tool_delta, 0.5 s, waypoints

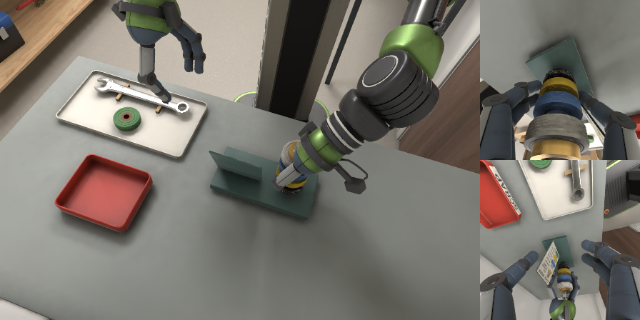R -82 413 417, 26 96 -14, 48 0 88, 66, tips 0 -42 145, 12 41 147, -12 41 147. L 125 517 299, -16 97 20, -77 0 -64, 54, tips 0 35 145, 12 -36 146, -12 -35 146. Base. Camera 596, 5 85 53, 100 -5 0

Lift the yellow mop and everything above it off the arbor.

R500500500t500500500i500500500m500500500 L499500495500500500480t500475494i500519497m500519496 B500500500
